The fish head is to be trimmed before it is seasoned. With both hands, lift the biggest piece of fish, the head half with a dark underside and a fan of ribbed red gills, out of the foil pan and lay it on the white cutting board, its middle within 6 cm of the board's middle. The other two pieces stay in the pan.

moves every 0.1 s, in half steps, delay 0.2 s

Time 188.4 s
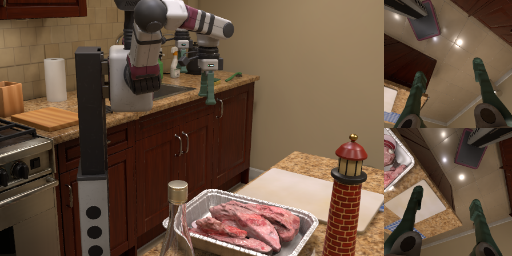C517 R511579589500600500482500598100e472513545 L488579727500600500482500598100e435515754

hold
E510500
E535499
E566499
E588498
E590498
E569498
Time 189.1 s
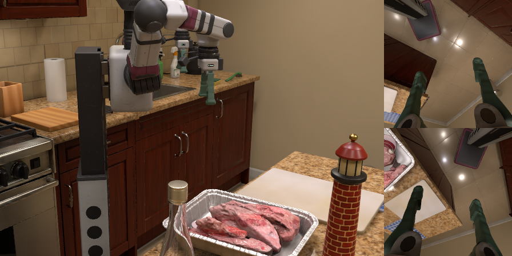C517 R511579589500600500482500598100e472513545 L488579727500600500482500598100e435515754

hold
hold
hold
hold
hold
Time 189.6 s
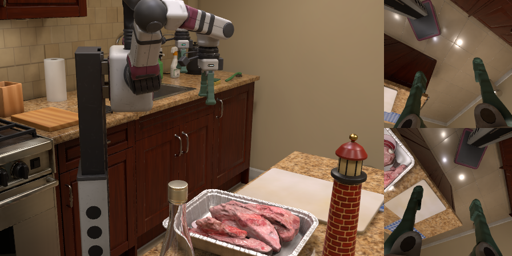C517 R511579589500600500482500598100e472513545 L488579727500600500482500598100e435515754

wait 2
R524506514519526510500
R549512526537552518500
R564518524544562521500
R570520519547566522500
R571520513548568521500
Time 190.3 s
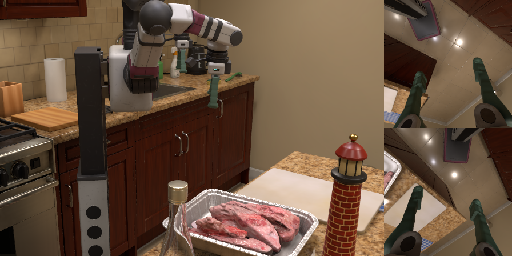C517 R520581593492597523514478597100e478516544 L488579728500600500482500598100e435515754

R568516508547568519500
R567516502546570518500
R568516494545570519500
R567514486545570519500
R565514478545570516500
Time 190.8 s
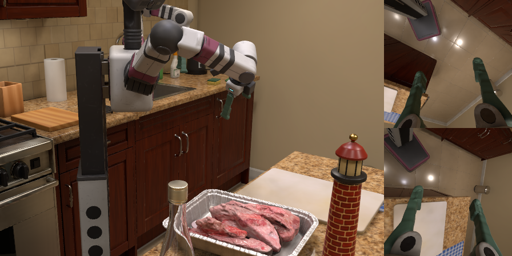C517 R538586595502576565572454552100e483529537 L488579727500600500482500598100e435515754

R563514470545570516500
R561514462544570517500
R558512456544572517500
R555512451545572519500
R554514445545570519500
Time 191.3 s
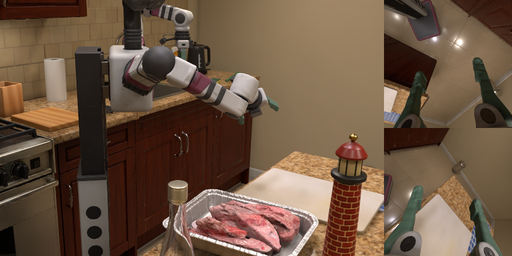C517 R555590586540549577590463477100e477546527 L488579727500600500482500598100e435515754

R553516439545570519500
R551518435544570521500
R550518433545570523500
R546520431545570523500
R545522429543568524500
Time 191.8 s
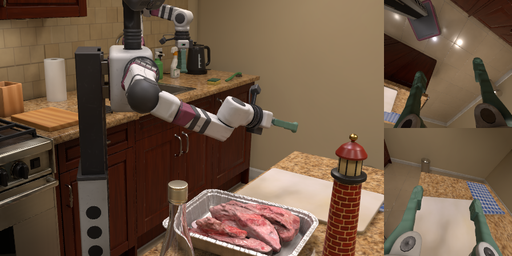C517 R570594569577533554557502418100e469565524 L488579727500600500482500598100e435515754

R543524428543568524500
R538526429544568526500
R536526430543568529500
R531528432542568531500
R526528435542566531500
